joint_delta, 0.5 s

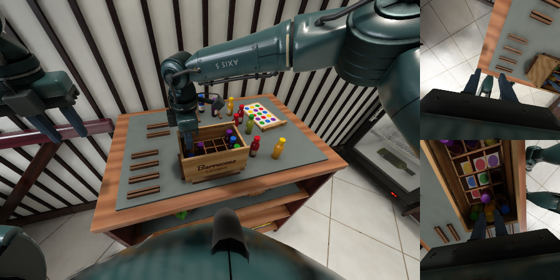R joints 113 -7 -114 77 -60 71 -36, 432 99 129, -1 1 -100, -94 -33 0, 18. L joints 126 78 -103 122 -71 105 -109, 336 335 233, 0 0 -100, 42 -91 0, 40. Torso joints 387. Base. Head 5 45. Camera 110 7 467, 70 6 -71, 9 -100 0

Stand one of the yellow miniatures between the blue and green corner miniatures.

R480496486502485480505515 B500500500 E499500
